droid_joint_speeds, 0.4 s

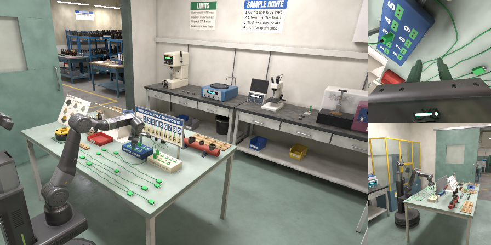R joints 4 34 58 22 85 38, 630 -14 125, 9 37 -92, -67 -66 -33, 34. Torso joints 250. Base. Camera -378 -1280 948, 73 58 -36, 63 -77 4

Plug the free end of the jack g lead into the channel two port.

[0.01, 0.14, -0.04, 0.54, 0.20, 0.75, 0.69, 0.000, 0.000, 0.000, 0.000]
